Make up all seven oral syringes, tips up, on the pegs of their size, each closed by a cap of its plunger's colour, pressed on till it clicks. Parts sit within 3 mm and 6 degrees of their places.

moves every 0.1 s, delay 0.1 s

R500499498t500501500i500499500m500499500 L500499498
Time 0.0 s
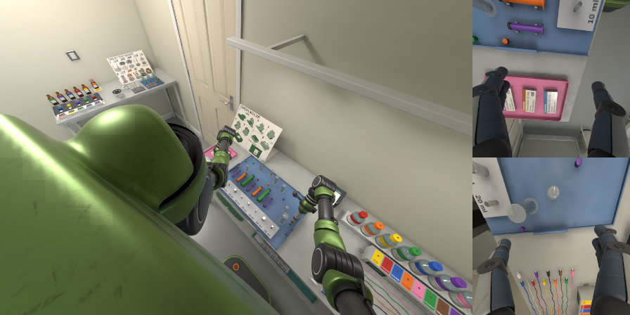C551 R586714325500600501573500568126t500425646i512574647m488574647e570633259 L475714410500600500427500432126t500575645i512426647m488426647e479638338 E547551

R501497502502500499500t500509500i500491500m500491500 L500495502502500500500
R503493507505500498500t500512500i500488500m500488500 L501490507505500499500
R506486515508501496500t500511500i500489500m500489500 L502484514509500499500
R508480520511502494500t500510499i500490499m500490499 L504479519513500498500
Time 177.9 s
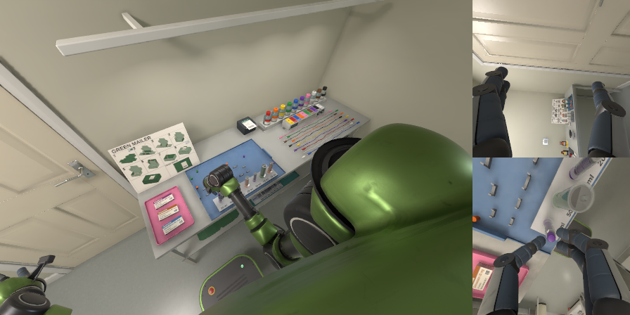C551 R477693343513599501592488464016t500482646i512516647m488515647e541658273 L341627257408500538500600500126t500575645i512426647m488426647e459657208 E467552

R501493500
R501488500
R502486499
R505487499499500502500
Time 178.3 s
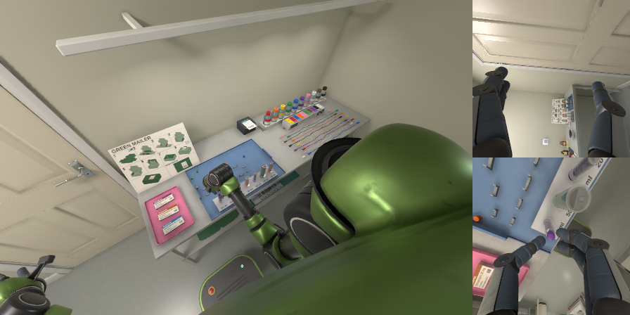C551 R477690343513599501592488464017t500482646i512516646m488516647e541658273 L341627257408500538500600500126t500575645i512426647m488426647e459657208 E467552

R511491498498500504500
R515495498497500506500
R514500498497500505500
R510503498498500504500
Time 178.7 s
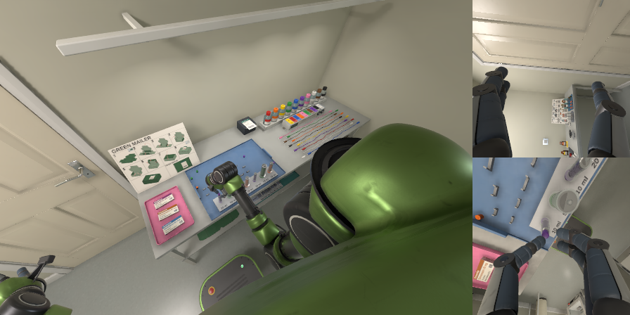C551 R480688343509600499593491464017t500482646i512516646m488516647e542658272 L341627257408500538500600500126t500575645i512426647m488426647e459657208 E467552

R505507499
R501510499
R499512501
R499514500
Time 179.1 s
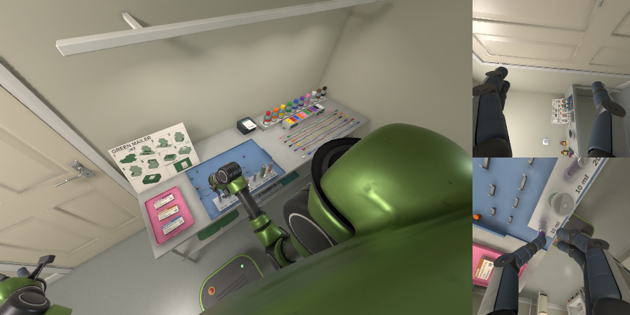C551 R481689343506600498593494464015t500484644i512516646m488516647e543658271 L341627257408500538500600500126t500575645i512426647m488426647e458657209 E467552

R500514500
R501514499t500494503
Rt500491504
R503512499t500489505
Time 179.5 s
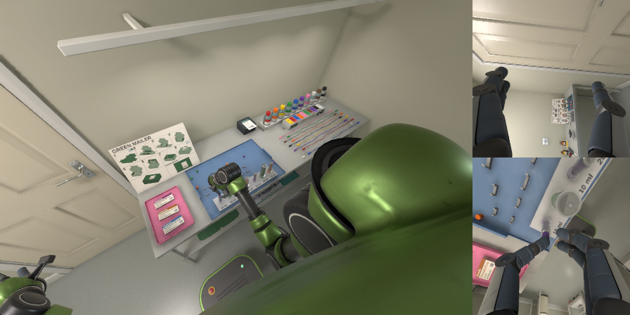C551 R480691344505600499593495464010t500489642i512516646m488516647e543658271 L341628258408500538500600500126t500575645i512426647m488426647e459657209 E467552

Rt500488506
Rt500486506
Rt500485507
Rt500484507
